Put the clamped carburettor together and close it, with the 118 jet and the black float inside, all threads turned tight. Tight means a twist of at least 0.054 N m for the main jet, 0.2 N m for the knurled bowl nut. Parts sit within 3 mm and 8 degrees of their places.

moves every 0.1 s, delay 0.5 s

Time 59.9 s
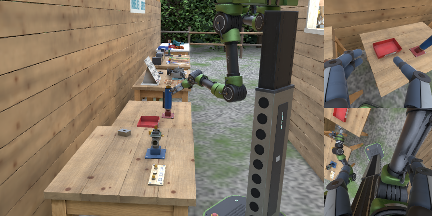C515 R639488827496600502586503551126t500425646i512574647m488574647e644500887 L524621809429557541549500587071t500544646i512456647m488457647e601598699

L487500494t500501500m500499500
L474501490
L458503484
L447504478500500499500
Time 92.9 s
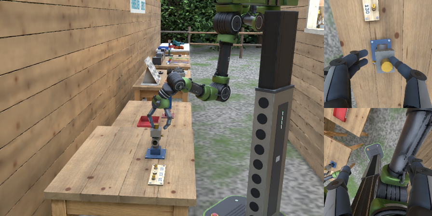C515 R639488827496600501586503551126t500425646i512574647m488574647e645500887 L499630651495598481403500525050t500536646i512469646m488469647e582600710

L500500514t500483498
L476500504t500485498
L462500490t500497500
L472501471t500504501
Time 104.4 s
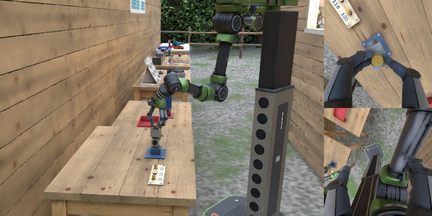C515 R639488827496600501586503551126t500425646i512574647m488574647e645500887 L494630655488598486424500565027t500522644i512480646m488476645e577599706

hold
hold
L501498499
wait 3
L501500500500496500500t500502500i500498500m500498500
L501500500500491500500
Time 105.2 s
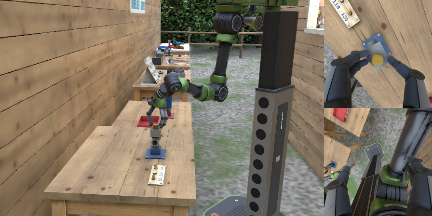C515 R639488827496600501586503551126t500425646i512574647m488574647e645500887 L494630655488598486424500565042t500530645i512471647m488471646e577599706

L501500500500486500500
L501500500499482500500
L501500500499479500500
L501500500500477501500
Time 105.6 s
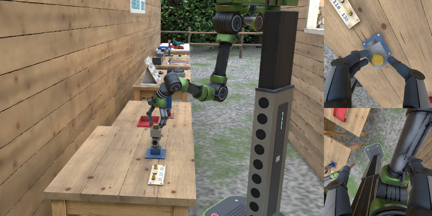C515 R639488827496600501586503551126t500425646i512574647m488574647e645500887 L494630655488598486424500565043t500531645i512471647m488471646e577599706

L501500500500477501500
L500500500500477501500
L500501500500477500500
L500501499500477500500
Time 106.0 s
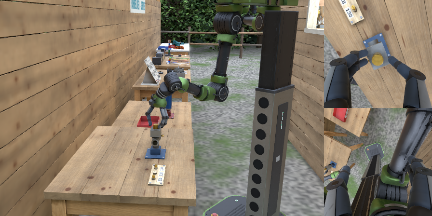C515 R639488827496600501586503551126t500425646i512574647m488574647e645500887 L494630655490598484415500552046t500532645i512469647m488469646e578599707

L500501499500477500500
L500500499499477500500
L501500500499478500500
L501500500499480500500
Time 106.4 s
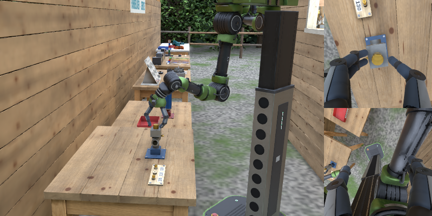C515 R640488828496600501586503551126t500425646i512574647m488574647e645500887 L494630655495598482403500526046t500532645i512469647m488469646e581599710

L501500500500484501500
L500500499500488501500
hold
L501500499500496500500
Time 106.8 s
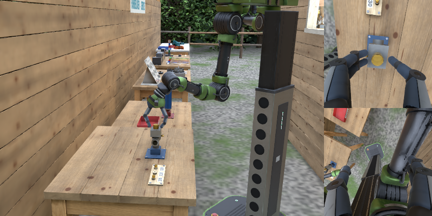C515 R639488828496600501586503551126t500425646i512574647m488574647e645500887 L494631655500598481400500500046t500532645i512469647m488469646e581600711

hold
hold
hold
hold
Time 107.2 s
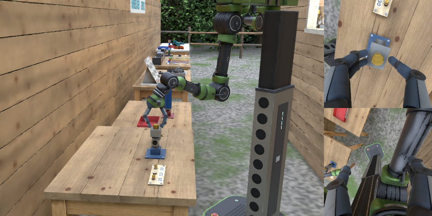C515 R640488828496600501586503551126t500425646i512574647m488574647e645500887 L494631655502598481401499485046t500532645i512469647m488469646e581600712

Lt500495500i500505500m500505500
hold
Lt500495500i500505500
Lt500495500i500505500m500504500
Lt500495500i500505500m500504500
Lt500495500i500505500m500504500
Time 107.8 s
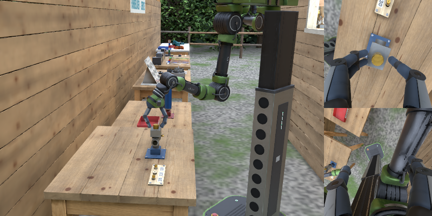C515 R639488828496600501586503551126t500425646i512574647m488574647e645500887 L494631655503598481401499483046t500532645i512469647m488469646e581600712

Lt500495500i500505500m500504500
Lt500495500i500505500m500504500
Lt500495500i500505500m500504500
Lt500501500i500505500m500504500
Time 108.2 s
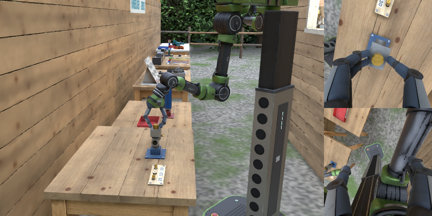C515 R639488828496600501586503551126t500425646i512574647m488574647e645500887 L494631655503598481401499483035t500526645i512475646m488474646e581600712

Lt500501500i500505500m500504500
Lt500498499i500501499m500499500
Lt500487496i500507497m500506498
Lt500477491i500514494m500514495
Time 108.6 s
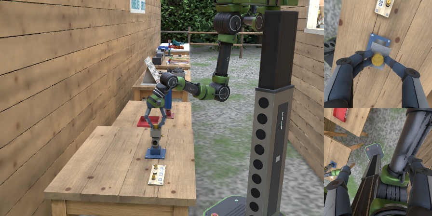C515 R639488828496600501586503551126t500425646i512574647m488574647e645500887 L494631655503598481401499483023t500520646i512482647m488480646e581600712

Lt500472486i500520491m500520492
L501499500
L501499500500504500500m500520491
L501499500500510500500t500475488
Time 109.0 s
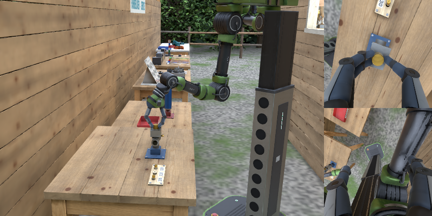C515 R640488828496600501586503551126t500425646i512574647m488574647e645500887 L494631655503598481401499483021t500521646i512484647m488481646e581600712

L501499500500516500500i500520492
L501499500500519500500m500520492
L501499500500520500500
L501499500500521500500
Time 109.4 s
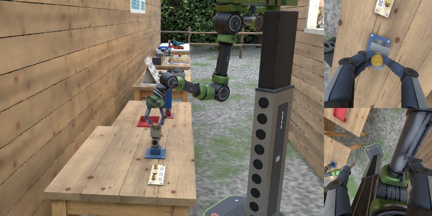C515 R639488827496600501586503551126t500425646i512574647m488574647e645500887 L494631655503598481401500484016t500517644i512485646m488482646e581600712

L501499500500521500500
L501499500500521500500
L501499500500517500500
hold
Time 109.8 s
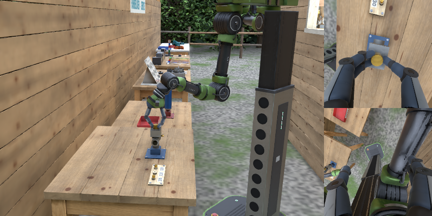C515 R639488827496600501586503551126t500425646i512574647m488574647e645500887 L494631655500598481400500500016t500517644i512485646m488483646e581600711

L501498499500506501500
hold
hold
L501499500
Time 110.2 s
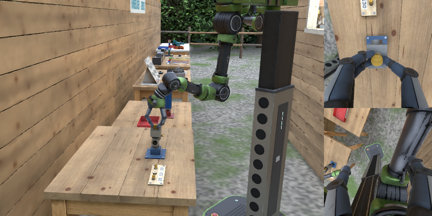C515 R639488827496600501586503551126t500425646i512574647m488574647e645500887 L494631655496598481402501522016t500517644i512485646m488482646e581599710

hold
hold
hold
hold
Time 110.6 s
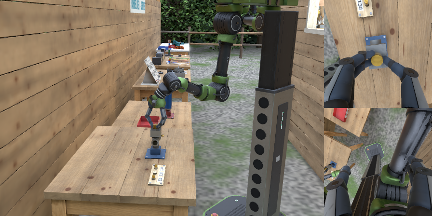C515 R639488828496600501586503551126t500425646i512574647m488574647e645500887 L494631655495598481404500528016t500517644i512485646m488482646e580599710

L501498500t500487495i500510496m500511496
Lt500501500i500501500m500501500
Lt500501500i500499500m500499500
L501498499t500502500i500498500m500498500
L501498499t500503500i500497500m500497500
L501497499t500508500i500490500m500492500
L501490500t500516500i500482500m500483500
L501483500t500523500i500477499m500477500
L501477501497503501500t500522500i500478499m500479500
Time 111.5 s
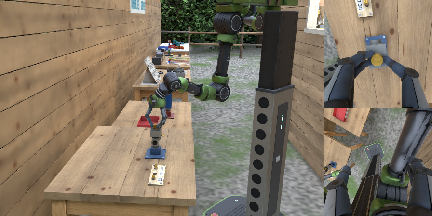C515 R640488827496600501586503551126t500425646i512574647m488574647e645500887 L494631655494598481404500529021t500520645i512482647m488480646e581599710

L500474503494505504500i500485500
L498472509490509507500i500492500
L495471515486512509500
L493472522484514510500
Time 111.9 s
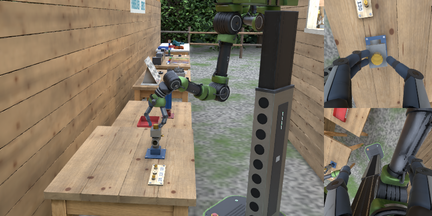C515 R639488828496600501586503551126t500425646i512574647m488574647e645500887 L494629655494598481404500529044t500531645i512470647m488469647e580599710

L491475527483514511500
L489478529483514512500
L488481531483515512500
L487484532482515512500
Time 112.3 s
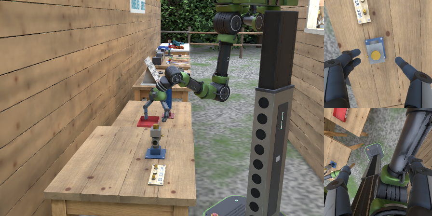C515 R639488827496600501586503551126t500425646i512574647m488574647e645500887 L493619657486595473407497537080t500549645i512452647m488452647e582600712

L487486533482515511500
L486489534483515511500
L486492534483515511500
L487496532484514511500
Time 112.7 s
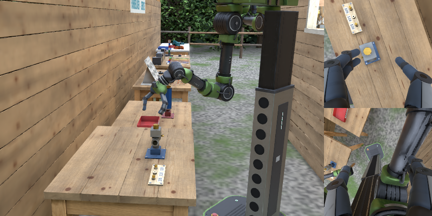C515 R640488828496600501586503551126t500425646i512574647m488574647e645500887 L490613665472587460414495550080t500549645i512452647m488452646e588600716

L488499529485512510500
L491503522489510508500
L495505514492507506500
L497505507
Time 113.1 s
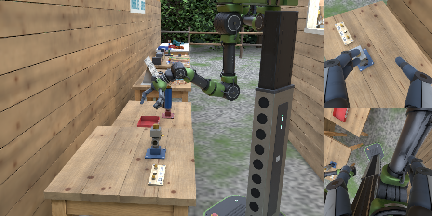C515 R640488828496600501586503551126t500425646i512574647m488574647e645500887 L485608676454574450424496565080t500549645i512452647m488452646e597600720

L499503502498502502500
L500501500
hold
hold
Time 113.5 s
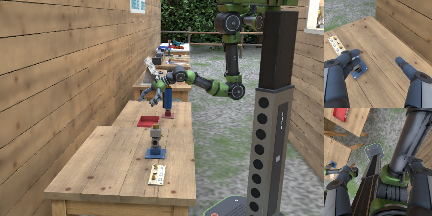C515 R640488828496600501586503551126t500425646i512574647m488574647e645500887 L480608685440559447434500575080t500549645i512452647m488452646e606599721

hold
hold
hold
hold
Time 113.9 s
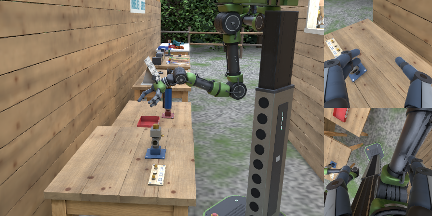C515 R640488828496600501586503551126t500425646i512574647m488574647e645500887 L480608686438557447435500576080t500549645i512452647m488452646e607598721

hold
hold
hold
hold
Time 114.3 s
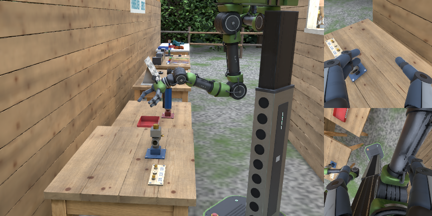C515 R640488828496600501586503551126t500425646i512574647m488574647e645500887 L480608686438557447435500576080t500549645i512452647m488452646e607598721

hold
hold
hold
hold
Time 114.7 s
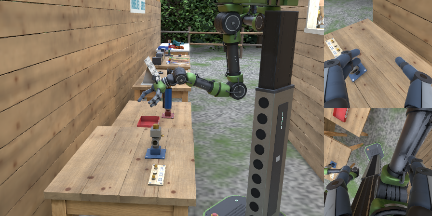C515 R640488828496600501586503551126t500425646i512574647m488574647e645500887 L480608686438557447435500576080t500549645i512452647m488452646e607598721

done
